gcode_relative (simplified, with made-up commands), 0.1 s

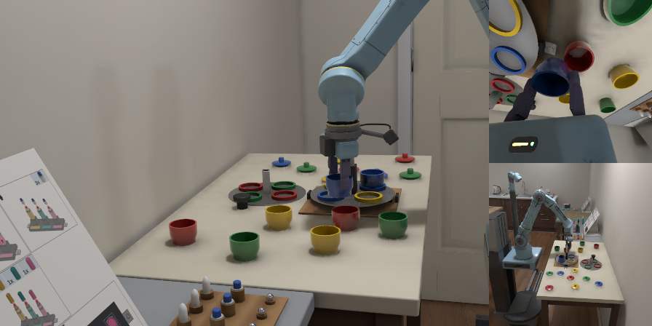R 452 42 949, 0 0 -100, -51 86 0, 52. Base. Camera 267 1208 1287, 31 -92 -24, -95 -30 -6

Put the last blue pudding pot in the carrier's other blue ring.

G91 G1 X7.1 Y-19.6 Z-0.8 A0.0 B0.0 C0.0 S42.5
